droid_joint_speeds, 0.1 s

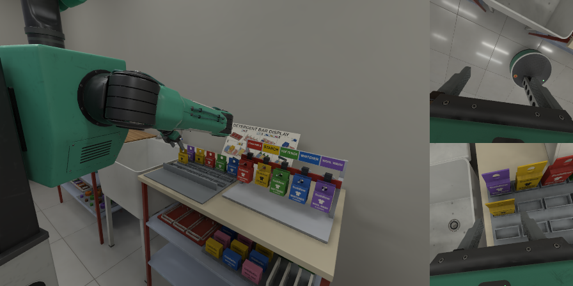R joints 76 13 -92 92 -140 87 96, 658 10 131, 56 -13 -82, -24 -97 -1, 70. L joints 110 90 -86 117 102 -112 29, 401 503 375, 0 0 -100, 0 -100 0, 110. Torso joints 737. Base. Camera -276 -592 481, 89 35 -28, 38 -92 6

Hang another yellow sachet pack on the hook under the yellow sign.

[-0.04, 0.00, -0.02, -0.09, -0.04, -0.08, -0.03, 0.37, 0.00, 0.00, 0.00, -0.01, 0.00, 0.00, -0.01, 0.00, -0.001, 0.000, 0.000, 0.00]
